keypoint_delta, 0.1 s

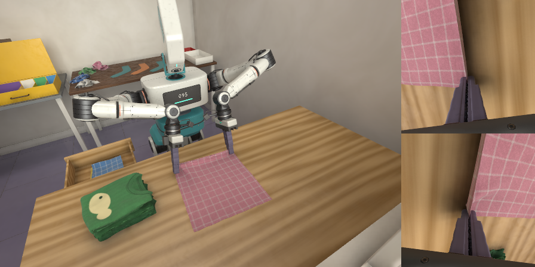R -145 625 598, -1 92 -40, 42 -36 -83, 2. L 107 630 714, 15 94 -32, -39 35 85, 2. Base. Camera 1450, -3 59 81, 100 6 0

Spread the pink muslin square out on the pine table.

R497493501489511532509498491 L498493504486509528505496487 B500500500
